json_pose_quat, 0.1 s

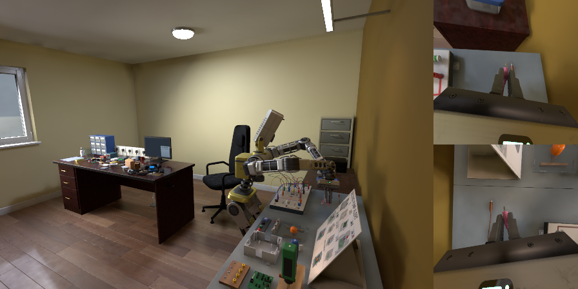R 509 -201 123, 5 -45 -89, -97 -23 6, 11. L 518 194 119, 28 61 -74, 95 -28 13, 11. Base. Camera 503 -1554 671, -46 87 -17, 89 46 -2
{"right": {"position": [0.509, -0.201, 0.123], "rotation": [0.165, 0.767, -0.598, 0.164], "gripper": 0.011}, "left": {"position": [0.518, 0.194, 0.119], "rotation": [0.165, -0.732, -0.578, -0.320], "gripper": 0.011}, "base": [0.000, 0.000, 0.000]}

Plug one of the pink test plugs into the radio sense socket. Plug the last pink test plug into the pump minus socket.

{"right": {"position": [0.492, -0.186, 0.154], "rotation": [0.088, 0.833, -0.536, 0.102], "gripper": 0.000}, "left": {"position": [0.496, 0.170, 0.156], "rotation": [0.074, -0.752, -0.590, -0.285], "gripper": 0.000}}
